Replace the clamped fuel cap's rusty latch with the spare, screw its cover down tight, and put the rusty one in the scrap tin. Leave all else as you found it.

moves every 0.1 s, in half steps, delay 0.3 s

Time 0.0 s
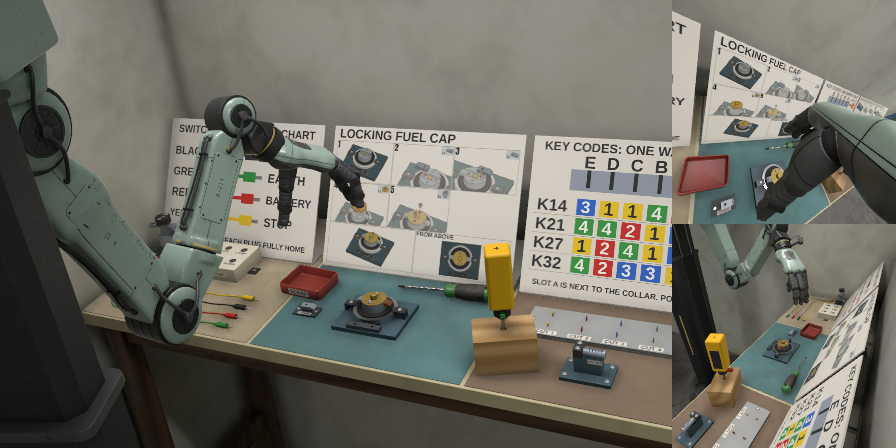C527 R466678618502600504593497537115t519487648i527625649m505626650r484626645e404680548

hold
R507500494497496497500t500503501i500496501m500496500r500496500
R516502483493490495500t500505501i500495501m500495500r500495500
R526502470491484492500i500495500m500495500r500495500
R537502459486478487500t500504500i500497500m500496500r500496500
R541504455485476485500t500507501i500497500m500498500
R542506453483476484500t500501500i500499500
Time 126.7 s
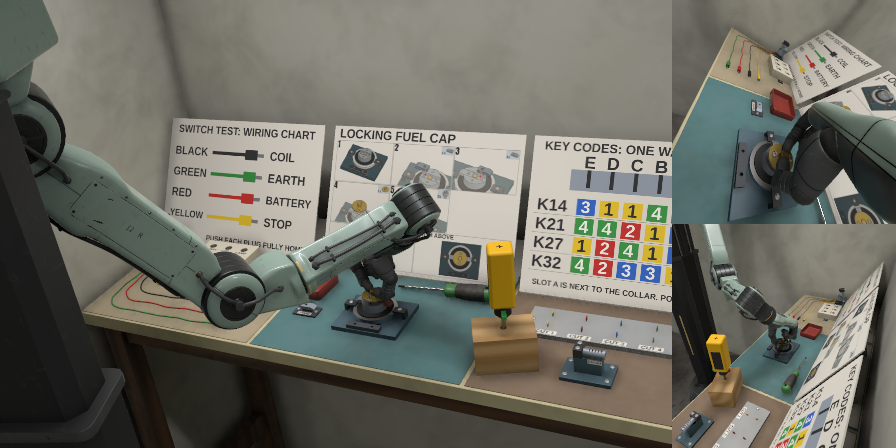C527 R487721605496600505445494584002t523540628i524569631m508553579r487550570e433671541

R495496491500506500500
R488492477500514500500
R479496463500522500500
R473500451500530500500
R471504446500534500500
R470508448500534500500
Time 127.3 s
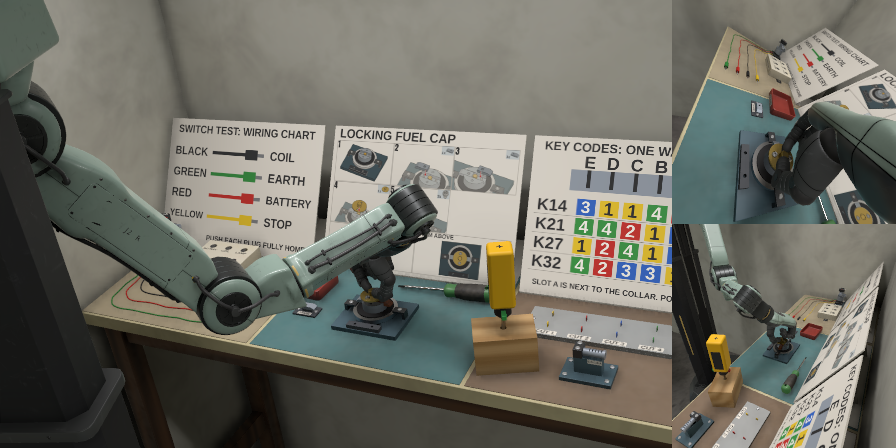C527 R486721603496600505448494585002t523540628i524569631m508553579r487550570e430673539

R474512454500532500500
R476518459500530500500
R483526469500526500500
R486532477500524500500
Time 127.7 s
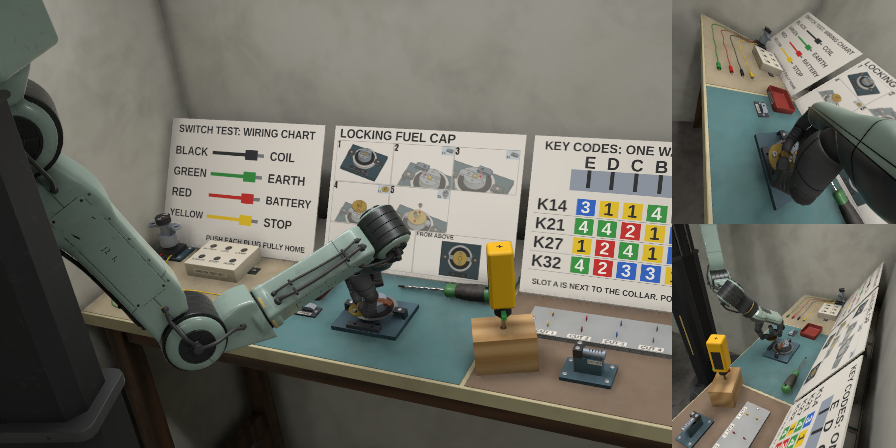C527 R480721591498600506472493596002t523540628i524569631m508553579r487550570e416681529

R491534481500522500500
R491534485500520500500
R493530491500512500500
R497524497498504499500
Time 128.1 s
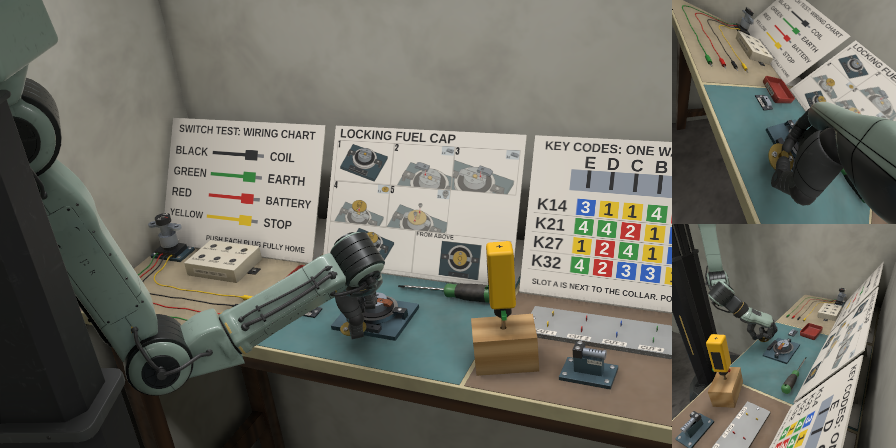C527 R476726584499600507493493600002t523540628i524569631m508553579r487550570e403685524

R498518499
R500512500500500500500
R500506500
hold
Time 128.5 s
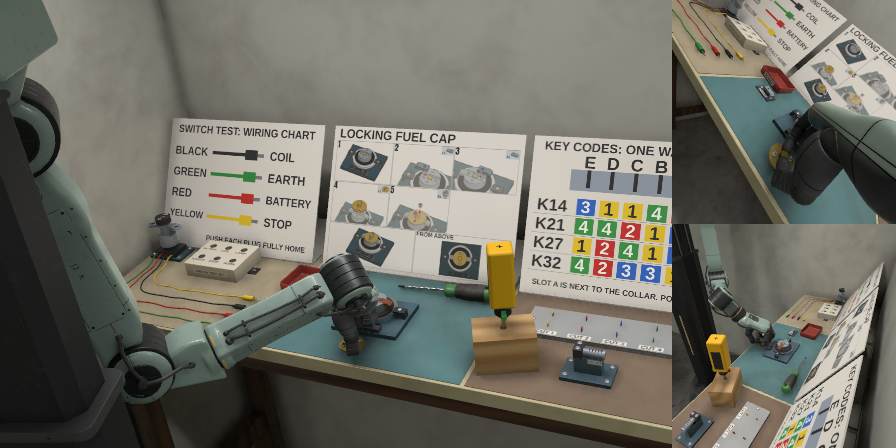C527 R475733582500600507503493600002t523540628i524569631m508553579r487550570e398686522

hold
Rt499502499i500498499
Rt500501500i500499500
Rt500499500i500501500
hold
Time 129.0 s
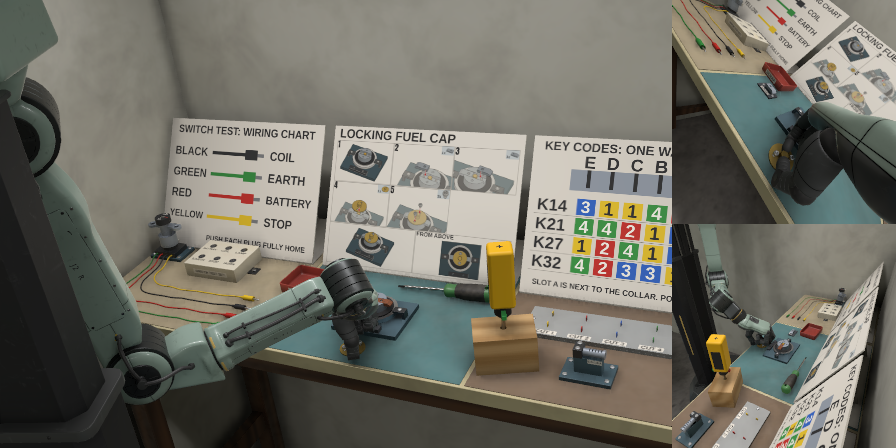C527 R475734582500600507503493600002t523540628i524569631m508553579r487550570e397686521

Rt500498500i500501500
Ri500502500
Rt500496501i499504500
Rt500495500
hold
Rt501497500
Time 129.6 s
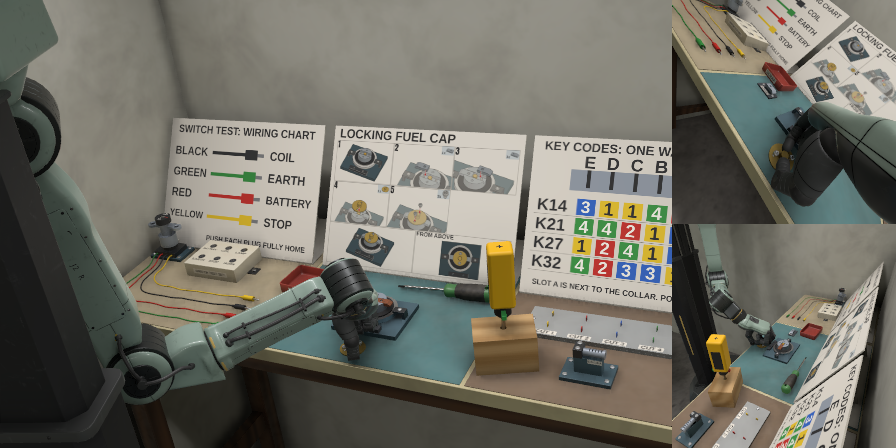C527 R475734582500600507503493600004t522538628i524570631m508553579r487550570e397686521

Rt501499500
Rt501500500
Rt500501500
Ri500502500
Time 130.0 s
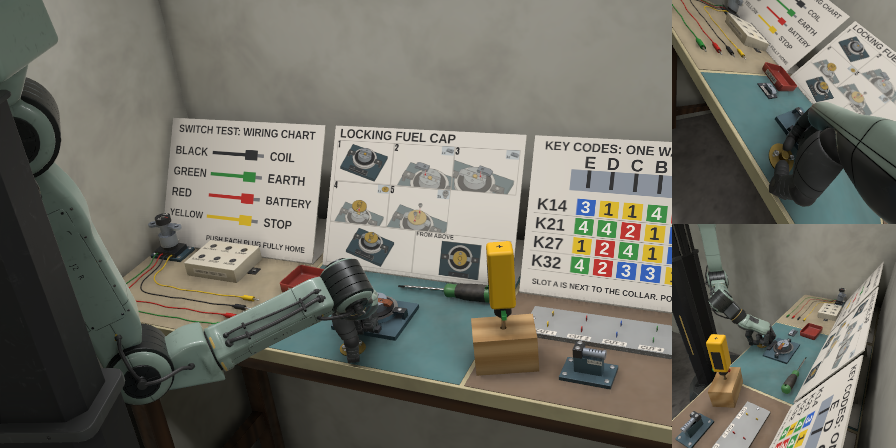C527 R475734581500600507503493600011t523534628i524573631m508553579r487550570e397686521

hold
R502498501t499498500i499507500m500499505r500499504
R502492501i499507500m500500507r500499506
R501486503i499508501m500500507r500499507
R501480503t500501501i499506501m500500505r500499505
R500476500t500502501i500501501m500500503
R498474499i500497500m500500502r500500502
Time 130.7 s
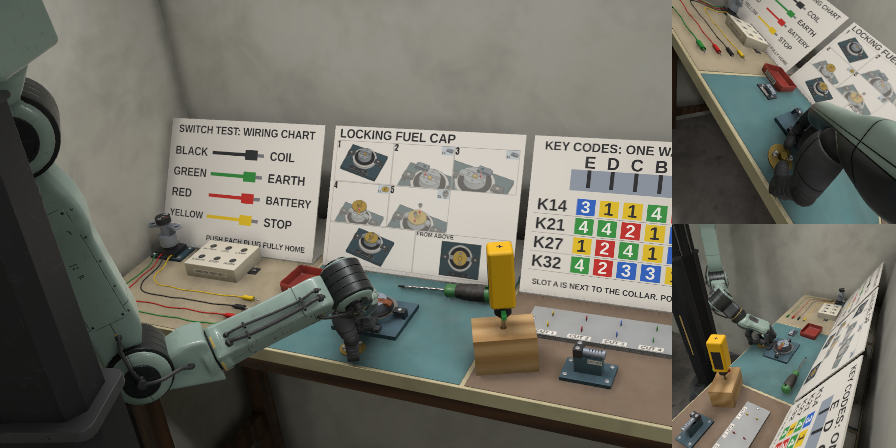C527 R475733581500600507503493600014t522533628i523578630m508553585r487549575e398686521

R503478503499504497500
R512484512498510495500
R521486522499518493500i500499500
R530484531498524488500
